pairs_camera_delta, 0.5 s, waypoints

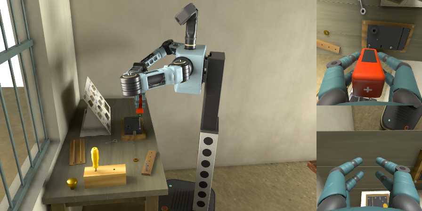R -155 -62 1944, -3 91 41, 13 41 -90, 28, tips 19 -22 131, 19 22 131, -19 22 131, -19 -22 131. L -111 -5 1521, -3 92 39, -20 -39 90, 34, tips 19 24 130, 19 -25 131, -19 -27 131, -19 23 130. Base. Camera 830, 2 -92 -40

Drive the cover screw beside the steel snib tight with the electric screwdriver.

R: position x=-1 y=+0 z=+0 rotation rx=+0.1 ry=+0.0 rz=+0.0 grip=+1 thumb thumb_x=+0 thumb_y=-1 thumb_z=+0 index index_x=+0 index_y=+0 index_z=+0 middle middle_x=+0 middle_y=+0 middle_z=+0 ring ring_x=+0 ring_y=+0 ring_z=+0 | L: position x=+0 y=+3 z=+1 rotation rx=+0.0 ry=+0.5 rz=+0.2 grip=-15 thumb thumb_x=-1 thumb_y=-38 thumb_z=-21 index index_x=+1 index_y=+55 index_z=-45 middle middle_x=+1 middle_y=+56 middle_z=-46 ring ring_x=+1 ring_y=-52 ring_z=-42 | base forward=+0 left=+0 turn_left=+0.0
